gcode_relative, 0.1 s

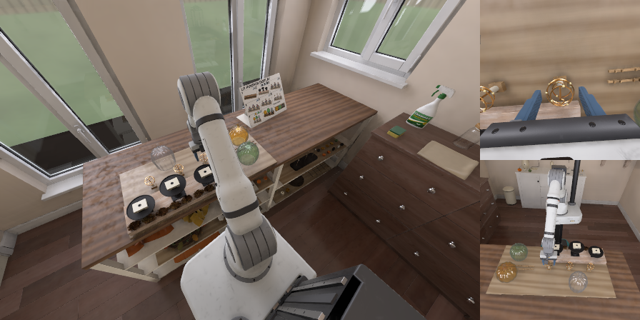R 610 -146 88, -1 0 -100, -15 -99 0, 65. Base. Head -40 49. Camera -16 100 791, 50 -42 -76, -64 -77 0

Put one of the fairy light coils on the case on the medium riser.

G91 G1 X0.6 Y-0.3 Z-3.8
